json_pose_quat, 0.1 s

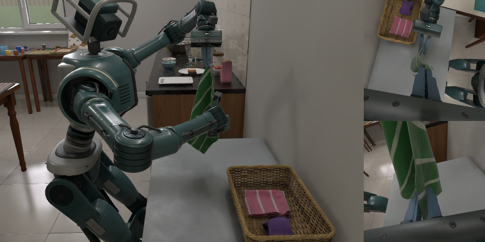R 424 -92 967, 0 88 -48, 100 0 1, 12. L 420 3 1169, -1 -47 -88, -100 1 0, 2. Base. Camera 318 -1151 1395, 1 93 -36, 100 -1 -1
{"right": {"position": [0.424, -0.092, 0.967], "rotation": [0.360, -0.606, -0.610, -0.363], "gripper": 0.012}, "left": {"position": [0.420, 0.003, 1.169], "rotation": [0.174, 0.682, -0.690, 0.169], "gripper": 0.002}, "base": [0.000, 0.000, 0.000]}

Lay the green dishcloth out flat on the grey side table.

{"right": {"position": [0.424, -0.103, 0.970]}, "left": {"rotation": [0.174, 0.683, -0.689, 0.169], "gripper": 0.000}}
